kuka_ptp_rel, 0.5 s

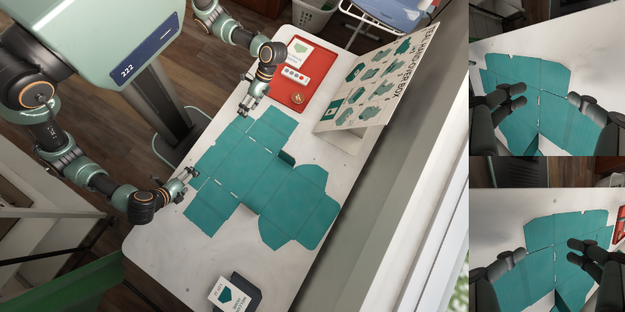R joints -15 25 119 57 -93 -75, 333 -190 61, 0 55 -84, -1 84 55, 59, tips 0 -39 138, 12 37 138, -12 37 138. L joints -16 15 122 48 -98 -74, 329 158 63, 1 -54 -84, -1 84 -54, 59, tips 0 39 137, 12 -38 138, -12 -38 138. Torso joints 702. Base. Camera 566 -174 853, -20 19 -96, 78 62 -4

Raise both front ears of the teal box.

R: PTP_REL {A1 -0.28, A2 -2.12, A3 -2.22, A4 -2.04, A5 0.63, A6 -2.55}
R: GRIP(59.6)
L: PTP_REL {A1 -0.40, A2 -2.25, A3 -2.37, A4 -2.34, A5 1.11, A6 -2.75}
